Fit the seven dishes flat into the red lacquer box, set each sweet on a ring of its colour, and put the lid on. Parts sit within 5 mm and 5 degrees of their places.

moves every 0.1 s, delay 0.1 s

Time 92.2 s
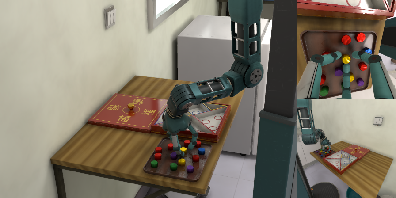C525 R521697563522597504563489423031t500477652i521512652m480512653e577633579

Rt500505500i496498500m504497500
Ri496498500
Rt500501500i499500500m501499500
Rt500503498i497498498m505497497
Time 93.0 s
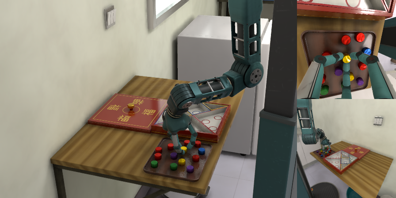C525 R521696563522597504563489423021t500481652i517510652m484509652e577633579

R503471506500504499500
R508476517500513499500
R516487531500525500500
R522497544500535500500t500505498i495497498m507496497
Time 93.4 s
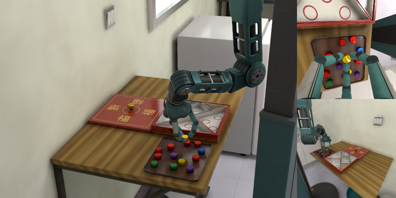C525 R523686567523597501553489416021t500482652i517510652m484509652e579633579

R525500550500540500500t500506498i494496498m508495497
R526500552501542500500i493496497m508495496
R527500552501541500500
R526500551501540499500m508495496
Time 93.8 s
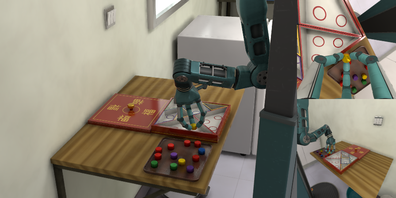C525 R534685587519597488500488401020t500482652i516509652m484509652e588632572

R525500551501540499500t500506497
R525500552502541499500
R527501554502542499500
R529500557501544499500
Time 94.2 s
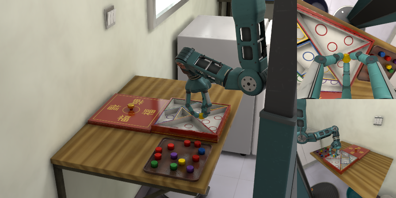C525 R544685608510597479446488417020t500482652i516509652m484509652e580633561

R529500558501545499500
R529500557501544499500
R524502547502537499500
R518505535501527499500
